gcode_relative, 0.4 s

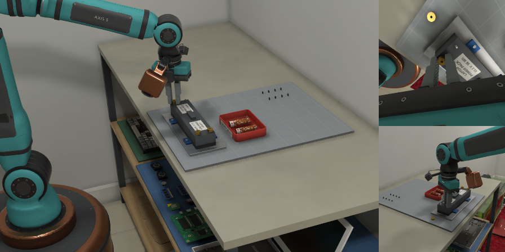R 559 -10 72, 0 0 -100, 95 -31 0, 14. Camera 541 -1786 898, 3 89 -46, 100 -7 -7

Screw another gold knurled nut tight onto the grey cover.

G91 G1 X-0.4 Y-0.1 Z0.9 A0.0 B-0.1 C0.0 S29.1
